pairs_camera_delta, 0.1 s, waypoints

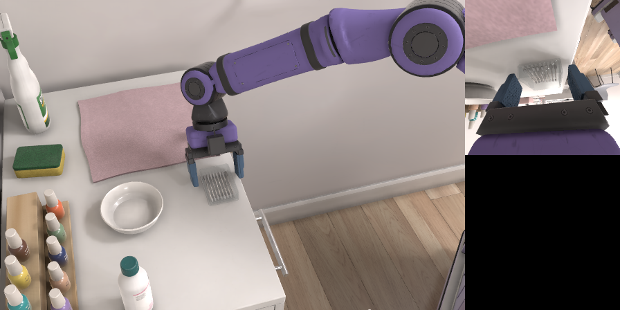R -32 39 1089, 11 94 33, 97 -18 19, 83. Camera 838, 1 -69 -72

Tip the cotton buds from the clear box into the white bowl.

position x=+0 y=+0 z=+0 rotation rx=+0.0 ry=+0.0 rz=-0.2
